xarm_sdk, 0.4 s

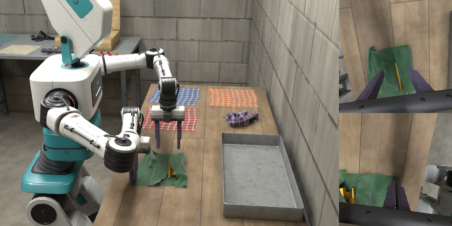R 284 -139 25, 0 0 -100, -100 10 0, 3. L 416 5 84, 1 -1 -100, 100 -4 1, 71. Base. Camera 432 -1441 876, -1 91 -41, 100 1 0
right.set_servo_cartesian([284.2, -138.8, 25.1, 179.9, 0.2, -95.6])
right.set_gripper_position(22)
left.set_servo_cartesian([416.1, 5.3, 84.4, 179.5, 0.3, 87.5])
left.set_gripper_position(472)
base.move(0.0, 0.0, 0.0)

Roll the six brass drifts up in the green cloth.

right.set_servo_cartesian([284.5, -138.6, 25.5, 180.0, 0.2, -95.6])
right.set_gripper_position(41)
left.set_servo_cartesian([374.1, 48.0, 84.3, 180.1, 0.0, 85.7])
base.move(-0.1, 0.0, 0.0)
